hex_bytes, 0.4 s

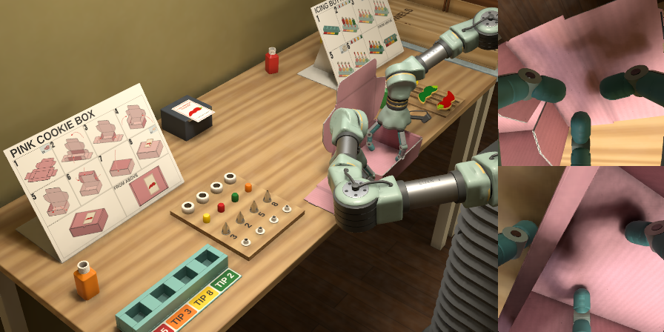R 432 1105 1610, 1 100 2, -63 2 -77, 84, tips 0 -49 147, 43 25 146, -44 27 146. L 276 1079 1383, 11 97 21, -52 24 -82, 31, tips 0 26 131, 19 -11 130, -19 -11 130. Base. Camera 1123, 1 59 81, 100 -1 0

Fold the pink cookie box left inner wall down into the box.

8008008008008008006AF8008008008007F07FE8197EA807985A167F39FE7575BCB47800800800800800800800800800800800800
